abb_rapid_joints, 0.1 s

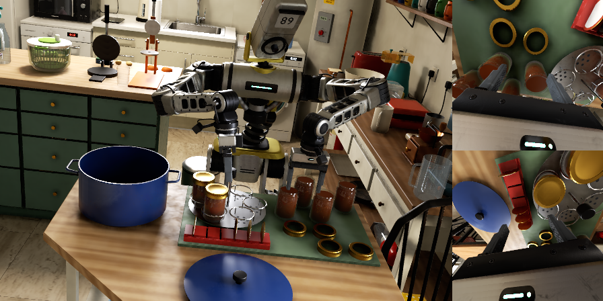R joints 84 22 -66 71 77 -96 -46, 571 -103 200, 15 16 -98, -99 -2 -16, 82. L joints 109 29 -116 88 -72 75 53, 491 139 140, -1 0 -100, 0 -100 0, 83. Torso joints 447. Base. Camera 1859 -167 817, -92 4 -39, -1 99 12
T_ROB_R: MoveAbsJ [83.8,22.1,-66.0,70.8,77.0,-95.7,-46.3], vmax, fine, tool0;
T_ROB_R: g_MoveTo 82.2;
T_ROB_L: MoveAbsJ [108.8,28.9,-115.7,87.8,-72.1,75.3,52.9], vmax, fine, tool0;
T_ROB_L: g_MoveTo 83.2;
Set_torso [446.5];
Set_base [0.0,0.0,0.0];

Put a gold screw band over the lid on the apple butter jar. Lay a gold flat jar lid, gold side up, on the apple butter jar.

T_ROB_R: MoveAbsJ [83.8,13.9,-67.7,59.8,74.2,-92.0,-48.5], vmax, fine, tool0;
T_ROB_L: MoveAbsJ [103.9,22.8,-115.0,74.9,-72.2,75.1,47.1], vmax, fine, tool0;
